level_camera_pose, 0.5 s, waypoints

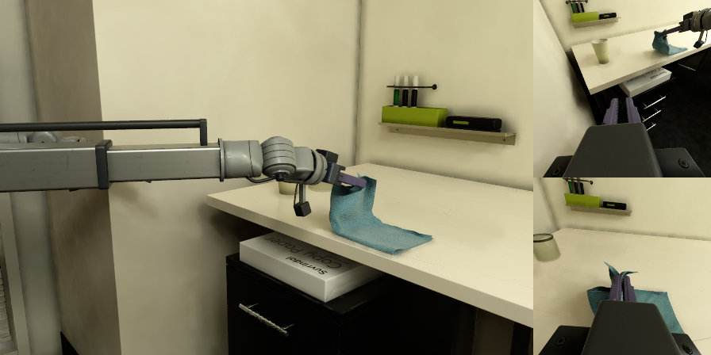R 194 222 943, 73 33 59, 63 0 -78, 3. L -292 240 1084, 89 41 21, 23 0 -97, 14. Camera 1068, 0 22 98, 100 0 0
R548556486573533559563500422003 L427560521589541521523500403014

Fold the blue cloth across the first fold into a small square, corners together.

R561565469567550555563500423006
